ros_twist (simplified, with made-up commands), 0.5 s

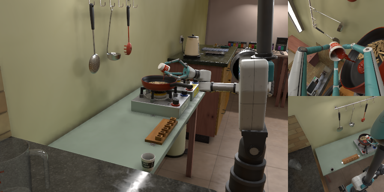R 488 -457 1034, 77 60 23, 19 13 -97, 46, tips 0 -29 199, 25 15 199, -25 15 199. Camera 142 1017 1357, 29 -90 -31, -95 -31 1

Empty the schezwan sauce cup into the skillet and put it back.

twist: {linear: {x: -0.006, y: -0.004, z: 0.011}, angular: {x: 0.10, y: -0.13, z: -0.01}}
gripper: {position: 0.031}
thumb: {thumb_x: 0.000, thumb_y: 0.000, thumb_z: 0.000}
index: {index_x: 0.000, index_y: 0.000, index_z: 0.000}
middle: {middle_x: 0.000, middle_y: 0.000, middle_z: 0.000}
